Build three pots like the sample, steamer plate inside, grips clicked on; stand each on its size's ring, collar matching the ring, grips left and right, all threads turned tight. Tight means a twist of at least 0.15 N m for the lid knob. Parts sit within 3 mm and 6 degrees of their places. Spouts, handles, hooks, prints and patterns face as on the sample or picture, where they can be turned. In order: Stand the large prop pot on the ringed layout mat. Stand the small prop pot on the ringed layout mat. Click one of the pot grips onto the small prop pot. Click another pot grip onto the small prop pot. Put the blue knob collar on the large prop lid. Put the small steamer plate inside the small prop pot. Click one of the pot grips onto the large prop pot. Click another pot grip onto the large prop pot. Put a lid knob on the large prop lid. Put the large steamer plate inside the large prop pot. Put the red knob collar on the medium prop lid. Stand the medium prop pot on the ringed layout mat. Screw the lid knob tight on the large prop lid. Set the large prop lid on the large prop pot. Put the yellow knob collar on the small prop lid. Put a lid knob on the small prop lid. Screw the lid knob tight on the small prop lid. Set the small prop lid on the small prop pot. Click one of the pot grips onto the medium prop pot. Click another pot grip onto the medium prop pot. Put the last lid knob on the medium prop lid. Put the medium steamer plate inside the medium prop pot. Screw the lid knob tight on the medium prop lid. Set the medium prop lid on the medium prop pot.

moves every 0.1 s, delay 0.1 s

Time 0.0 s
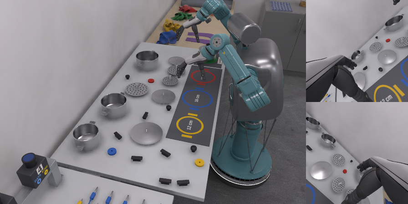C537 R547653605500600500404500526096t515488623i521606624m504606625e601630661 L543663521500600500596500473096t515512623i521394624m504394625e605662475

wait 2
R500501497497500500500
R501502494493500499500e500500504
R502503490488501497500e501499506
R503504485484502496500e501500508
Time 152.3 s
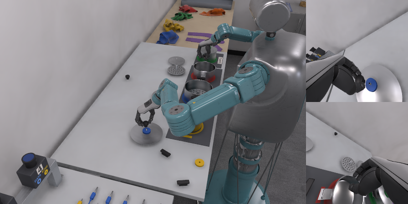C537 R576691626499600500429500570022t515528625i521566625m504565625e661664630 L488713495500600500597500523022t515472624i521436626m504435626e521652429

hold
hold
L501503502
L502506504e498500504
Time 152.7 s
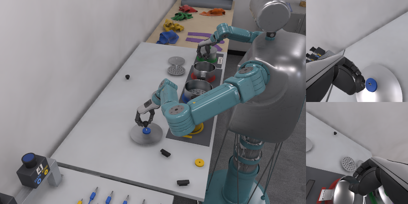C537 R576691626500600500429500571022t515528625i521566625m504565625e660664630 L488713495500600500597500524022t515472624i521436626m504435626e521652429

L503507505
L502507505
L502508503
L501509501
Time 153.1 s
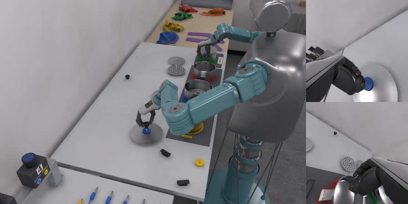C537 R576691626500600500429500571022t515528625i521566625m504565625e660664630 L489716497500600500597500524022t515472624i521436626m504435626e521653431

L500509500
L500509500
hold
L500502500
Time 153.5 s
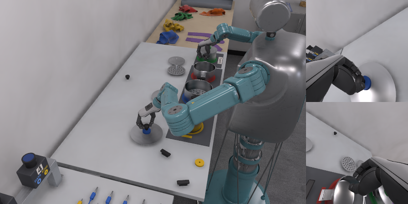C537 R576691626500600500429500571022t515528625i521566625m504565625e660664630 L489720497500600500597500524022t515472624i521436626m504435626e521655432

hold
hold
L500503500t502484496i500511497m501506498
L500505500500504500500t502482495i499512496
L500505501500521500500i499513496
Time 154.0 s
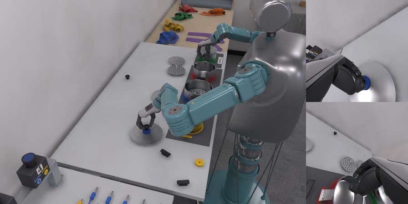C537 R576691626500600500429500571022t515528625i521566625m504565625e660664630 L489721497500600500597500523022t515472624i521436626m504436626e521655432

L501503501500540500500t502480494m500506498
L502503499500551500500t502477493i499515495m500507497
L502503499500553500500t502475491i499516494m500508497e513479468
L502503499500549499500t502474491i499517494
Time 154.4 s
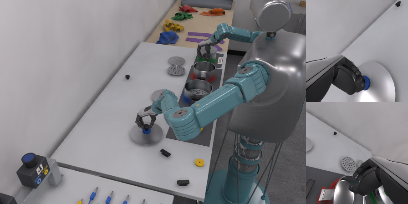C537 R576691626500600500429500571022t515528625i521566625m504565625e661664630 L489721498500600500594500467021t516472624i521436626m504436626e524651422

L502503498500545499500
L502503498500540499500e502487493
L502503498501534500500
L501503498501530500500
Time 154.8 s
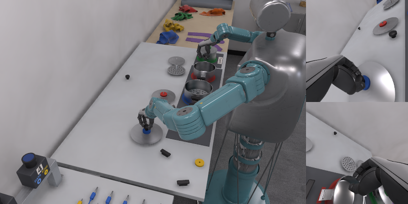C537 R576691626500600500429500571022t515528625i521566625m504565625e661664630 L489721497500600500558500418021t516472624i521436625m504436626e527644416

L501503498500529500500
L500503499499529500500
L500503499499530500500
L500502498500531500500e495512511
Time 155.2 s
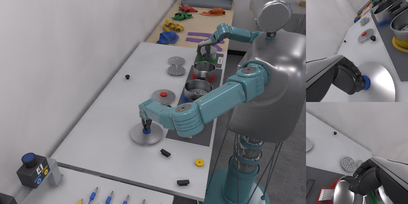C537 R576691626500600500429500571022t515528625i521566625m504565625e661664630 L489721497500600500520500402021t516472624i521436625m504436626e525642417

L500502498500536499500
L501503498500544499500
L501502499500551500500
L501502499500553500500
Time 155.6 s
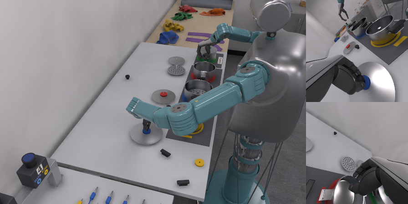C537 R576691626500600500429500571022t515528625i521566625m504565625e661664630 L489721497500600500464500407021t516472624i521436625m504436626e522647424

L501502499500553500500
L500502499500553500500t500475491m501508497e485506553
L500502499500544500500
L501502500499524500500
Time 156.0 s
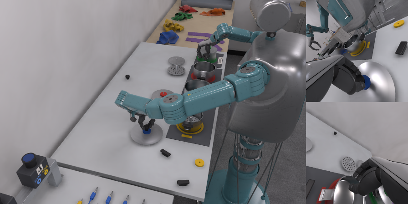C537 R576691626500600500429500571022t515528625i521566625m504565625e660664630 L489721496500600501410500456021t515472624i521437625m504436626e516651443

L501502500
R500499500
hold
Lt501485496i500510497m500505498
L500502500500498500500t500499500i500501500m500501500
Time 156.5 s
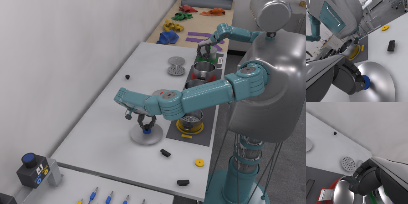C537 R576691626500600500429500571022t515528625i521566625m504565625e661664630 L489721496500600501405500468021t515472624i521437625m504436626e515651449

L500502500500497500500t500501500i500499500m500499500
L500501499t500501500i500498500m500498500
L499501500500496500500t500501500i500498500m500498500
L498500501500491499500t500502500i500498500m500497500
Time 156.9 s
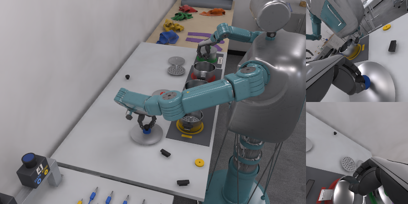C537 R576691626500600500429500571022t515528625i521566625m504565625e661664630 L489721496500600501406500465025t515474624i521435626m504434626e515651448

L498499501500481499500t500508500i499492500m500492500
L499499501500465500500t500506500i500492500e506495467
L500500500500453500500t500503500i500495500m500496500
L500500499500448500500
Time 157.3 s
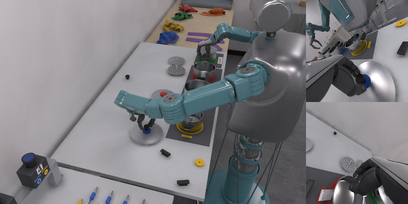C537 R576691626500600500429500571022t515528625i521566625m504565625e661664630 L489721497500600500420500440038t515480624i521427626m504427626e516651441

L500499500500448500500i500501500
L500499500501450500500
L501500500501454500500e513485471
L501500500501461500500
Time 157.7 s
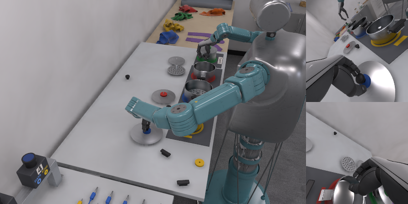C537 R576691626500600500429500571022t515528625i521566625m504565625e661664630 L489721497500600499482499402039t515480624i521427626m504426626e523647423

L500499501501466500500
L501500501500469500500
L501500501500469499500e507504491
L500500501501469499500e508512492
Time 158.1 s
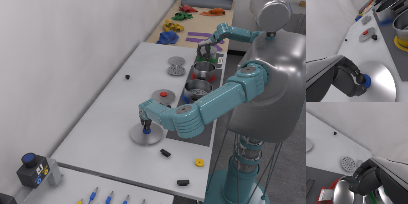C537 R576691626500600500429500571022t515528625i521566625m504565625e661664630 L489721497500600500533500406038t515480624i521427626m504426626e526643416

L499500499500468500500e507517496
L499500500500463500500e505520500
L499500500500455501500
L499500500500450501500
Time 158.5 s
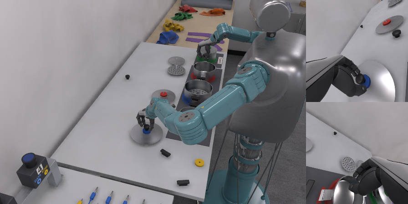C537 R576691626500600500429500571022t515528625i521566625m504565625e660664630 L489721497501600500572499431038t515480624i521427626m504426626e529649414

L498499501500448501500
L499500501500447500500
L500500500500447500500e488522540
L501500500499459500500
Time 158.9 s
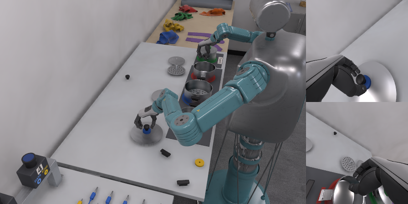C537 R576691626500600500429500571022t515528625i521566625m504565625e660664630 L489721497500600501600500498038t515480624i521427626m504426626e526659424

L500500501499479500500
L500501500
hold
hold
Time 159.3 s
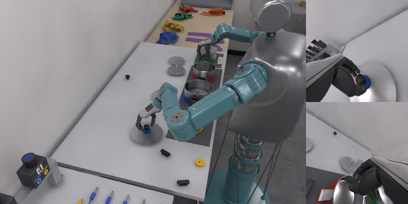C537 R576691626500600500429500571022t515528625i521566625m504565625e660664630 L489721497500600501594500535038t515480624i521427626m504426626e524663433

L501500501499493500500t501495500i500507500m500506500
L501500500499482500500e496505516
L501500500500467499500t500495500i500507499m500506499
L500500500500458499500t500496500i500507499m500506499
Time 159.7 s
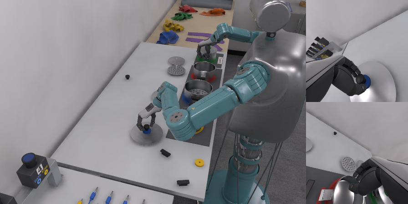C537 R576691626500600500429500571022t515528625i521566625m504565625e660664630 L489721497500600500589500546030t515477624i521432626m504431626e523665436

L501501501500464500500t500496500i500501500m500506500e495505530
L501500501499476500500t500501500m500505500e492491519
L500500500499488500500t501499500i500501500m501500500
L500500500500495500500t502489498i500508498m500502499
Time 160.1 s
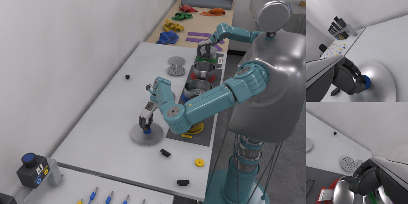C537 R576691626500600500429500571022t515528625i521566625m504565625e660664630 L489721497500600501556499583024t514475625i521434626m504437626e521666448

L500501499500498500500t502480495i500512497m500504498e498497501
Lt502480494i499512496m500506497
L499500500500501500500t502480494i499514496m500507498
L500500500500502500500e498496498
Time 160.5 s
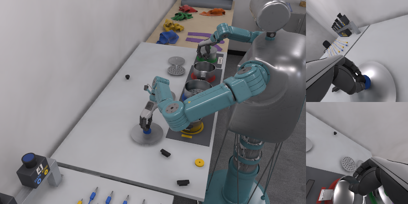C537 R576691626500600500429500571022t515528625i521566625m504565625e661664630 L489721497500600500552500585021t515473624i521436626m504437625e520665449

L500502500e498494499
L500504500500504500500t502479494i499515495m501506497e498495498
L500504500500521500500t502478493m501506497e499492485
L500503500500541500500t503475492i499517494m501507497e501488469
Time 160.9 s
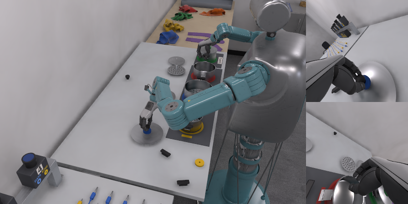C537 R576691626500600500429500571022t515528625i521566625m504565625e660664630 L489721497500600500555500584021t515473624i521436626m504438625e519663448

L500503500500551499500t503473491i499518494m501508497
L500503499500553499500
L500503499500554500500
L500503499500554500500m500508497
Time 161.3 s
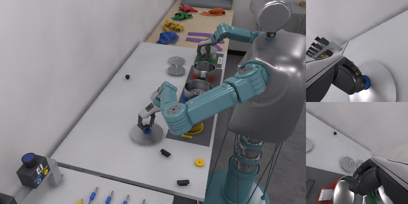C537 R576691626500600500429500571022t515528625i521566625m504565625e660664630 L489721497500600500594500533021t514473624i521437626m504438625e521657434

L500503499500554500500
L500503499500553500500
L500504499500548500500
L501504498500544500500
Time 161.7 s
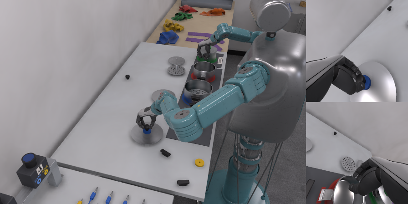C537 R576691626500600500429500571022t515528625i521566625m504565625e660664630 L489721497500600500591500458020t514473624i522437626m504438625e526649418

L500504498500540500500
L500504498500535500500e498487499
L500503498500531500500e495492505
L499504498500530500500
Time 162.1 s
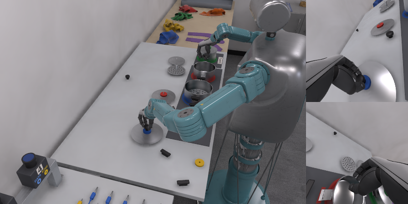C537 R576691626500600500429500571022t515528625i521566625m504565625e660664630 L489721497500600500553500415020t514472624i522436626m504438625e527644415

L499504498500531500500
L499503499500532500500
L500503500500533500500e494516514
L500503500500538500500
